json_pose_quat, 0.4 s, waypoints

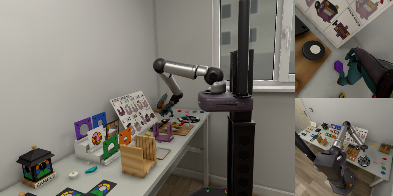R 389 -344 28, -4 -16 -99, 97 -23 0, 28, tips 16 17 107, 16 77 108, 6 43 74, -10 40 66, -22 40 59. Base. Camera 258 1208 485, 18 -97 -18, -98 -17 -6
{"arm": {"position": [0.389, -0.344, 0.028], "rotation": [0.053, 0.782, 0.617, -0.067], "gripper": 0.028, "thumb": [0.016, 0.017, 0.107], "index": [0.016, 0.077, 0.108], "middle": [0.006, 0.043, 0.074], "ring": [-0.010, 0.040, 0.066], "little": [-0.022, 0.040, 0.059]}, "base": [0.000, 0.000, 0.000]}

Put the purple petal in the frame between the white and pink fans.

{"arm": {"position": [0.391, -0.344, 0.001], "rotation": [0.055, 0.782, 0.617, -0.071], "gripper": 0.027, "thumb": [0.016, 0.018, 0.107], "index": [0.015, 0.077, 0.108], "ring": [-0.010, 0.040, 0.065], "little": [-0.021, 0.040, 0.058]}}
